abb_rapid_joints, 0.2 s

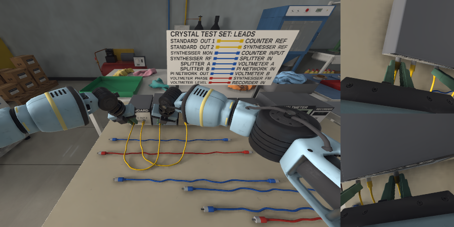R joints 121 3 -96 58 -101 59 -117, 690 48 48, 41 25 -88, 0 -96 -28, 13. L joints 122 36 -96 79 85 -56 48, 689 186 49, 40 -25 -88, -1 -96 27, 13. Torso joints 333. Base. Head 0 37. Camera 220 -1 449, 80 0 -59, 0 -100 0
T_ROB_R: MoveAbsJ [121.0,2.9,-95.6,58.4,-100.8,58.7,-116.6], vmax, fine, tool0;
T_ROB_R: g_MoveTo 12.8;
T_ROB_L: MoveAbsJ [122.2,36.0,-96.3,78.6,85.4,-56.0,47.5], vmax, fine, tool0;
T_ROB_L: g_MoveTo 12.8;
Set_torso [332.6];
Set_base [0.0,0.0,0.0];
Set_head [-0.1,36.6];

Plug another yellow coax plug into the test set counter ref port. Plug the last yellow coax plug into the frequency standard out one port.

T_ROB_R: MoveAbsJ [122.2,3.9,-95.7,61.1,-101.7,59.0,-114.7], vmax, fine, tool0;
T_ROB_R: g_MoveTo 23.8;
T_ROB_L: MoveAbsJ [124.6,37.2,-98.5,81.1,85.7,-54.3,49.2], vmax, fine, tool0;
T_ROB_L: g_MoveTo 23.8;
Set_torso [326.9];
Set_base [1.0,0.1,0.0];
Set_head [0.0,36.8];
